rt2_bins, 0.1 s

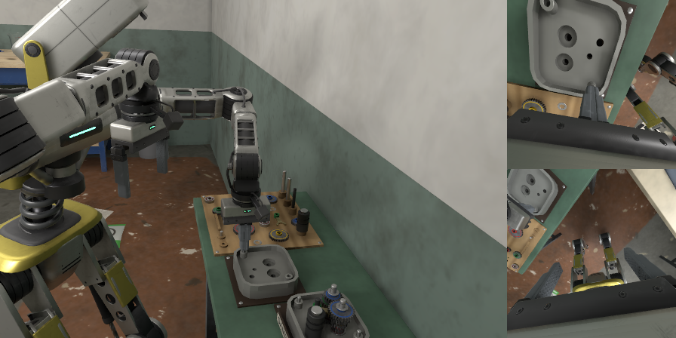R 286 -38 288, 0 0 -100, 0 -100 0, 110. L 422 159 57, 2 0 -100, -82 -57 -1, 0. Base. Camera 719 -609 621, -32 86 -40, 93 37 5

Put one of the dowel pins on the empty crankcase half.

0 128 128 128 128 128 128 0 129 128 136 128 128 128 255 128 128 128
